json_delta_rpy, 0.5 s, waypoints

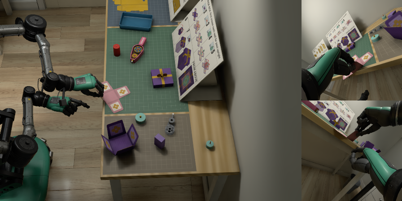R 457 79 735, 57 -13 -81, 78 -21 59, 0, tips 33 78 95, 29 110 121, 5 40 64, -10 38 59, -22 38 55. L 568 86 850, 42 10 -90, -88 -21 -43, 0, tips 16 -43 123, 21 -54 125, 7 -51 124, -10 -40 63, -21 -39 57. Base. Camera 719 -888 2154, 4 58 -81, 100 -6 1

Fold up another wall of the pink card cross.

{"right": {"position": {"x": -0.2, "y": 0.1, "z": 0.1}, "thumb": {"thumb_x": 0.1, "thumb_y": 0.0, "thumb_z": 0.7}, "index": {"index_x": -0.1, "index_y": -0.5, "index_z": -0.1}, "middle": {"middle_x": 0.0, "middle_y": 0.0, "middle_z": -0.7}, "ring": {"ring_x": 0.0, "ring_y": 0.0, "ring_z": -0.1}, "little": {"little_x": 0.3, "little_y": 0.0, "little_z": -0.1}}, "left": {"rotation": {"roll": 0.0, "pitch": 0.0, "yaw": -0.5}, "grip": 0.01, "thumb": {"thumb_x": 4.1, "thumb_y": -33.7, "thumb_z": -18.9}, "index": {"index_x": -1.8, "index_y": 18.2, "index_z": -9.0}, "middle": {"middle_x": -1.7, "middle_y": 17.3, "middle_z": -10.6}, "ring": {"ring_x": 0.1, "ring_y": 0.0, "ring_z": -4.8}, "little": {"little_x": 0.2, "little_y": -0.3, "little_z": -4.1}}, "base": {"forward": 0.0, "left": -0.2, "turn_left": 0.0}}
